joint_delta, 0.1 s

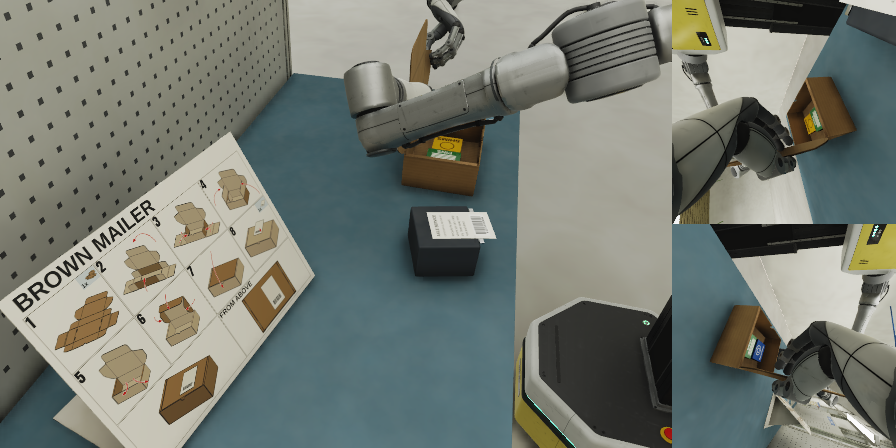R joints 69 50 -96 61 -14 70 0, 681 -153 1037, 37 68 -63, -88 48 0, 17, tips 16 32 134, 25 65 136, 6 65 135, -11 65 132. L joints 71 48 -101 55 -9 74 -5, 695 164 1038, 36 -70 -62, 89 46 1, 17, tips 16 -32 134, 25 -65 135, 6 -66 136, -11 -72 131. Torso joints 867. Base. Camera 556 1108 1540, 22 -74 -63, -96 -28 0

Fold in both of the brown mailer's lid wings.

R500499500501500498501493t501504500i500496500m500497500r500497500 L499506502514497492501493t501496500i500503500m500501500r500500500 B500500500
